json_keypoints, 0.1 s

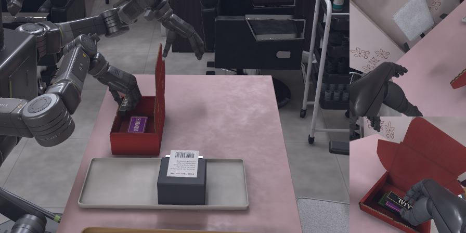R 433 20 119, -2 17 -99, 99 10 0, 17, tips 15 30 124, 21 63 125, 4 62 126, -12 61 121, -27 59 109. L 563 279 157, 0 0 -100, -100 0 0, 96, tips 15 12 123, 21 -106 124, 4 -106 125, -13 -107 122, -28 -104 102. Base. Camera 824 -1255 908, -16 83 -54, 98 17 -3
{"right": {"points": [435.3, -0.3, 237.1, 415.0, 18.4, 118.9, 451.9, 22.2, 119.0], "thumb": [15.5, 30.2, 124.2], "index": [20.7, 62.6, 125.3], "middle": [3.6, 61.9, 125.5], "ring": [-12.0, 60.9, 121.3], "little": [-27.4, 58.8, 108.5]}, "left": {"points": [563.3, 278.9, 276.6, 505.1, 278.7, 156.7, 621.1, 278.8, 156.5], "thumb": [15.1, 12.0, 123.1], "index": [21.1, -105.7, 124.2], "middle": [4.0, -106.2, 125.3], "ring": [-12.5, -106.9, 121.5], "little": [-28.1, -104.4, 102.2]}, "base": [0.0, 0.0, 0.000]}

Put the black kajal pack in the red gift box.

{"right": {"points": [444.8, 0.6, 231.1, 431.8, 20.1, 112.9, 454.0, 22.4, 112.9], "thumb": [14.8, 43.0, 120.3], "index": [21.1, 54.7, 122.8], "middle": [3.9, 58.4, 124.3], "ring": [-11.8, 59.1, 120.6], "little": [-27.3, 58.1, 109.2]}, "left": {"points": [563.4, 279.2, 276.5, 505.1, 278.9, 156.6, 621.1, 279.0, 156.3]}, "base": [-0.1, 0.0, 0.000]}
